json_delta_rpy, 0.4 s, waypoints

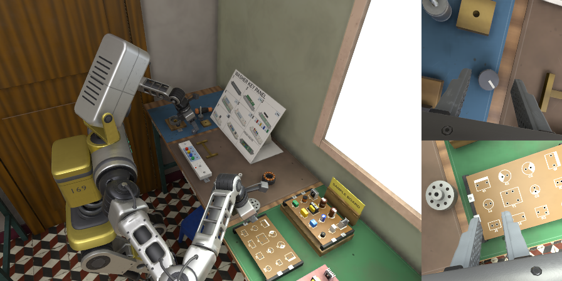R 428 -311 134, 43 0 -90, 0 -100 0, 25. L 453 331 50, 37 4 -93, 10 -99 0, 51. Base. Camera 88 -790 932, 29 71 -64, 93 -38 0

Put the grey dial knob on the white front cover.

{"right": {"position": {"x": 0.2, "y": 0.3, "z": -0.2}}, "left": {"position": {"x": 0.2, "y": 0.5, "z": -29.2}, "rotation": {"roll": 0.0, "pitch": 0.1, "yaw": 0.8}, "grip": 0.41}}
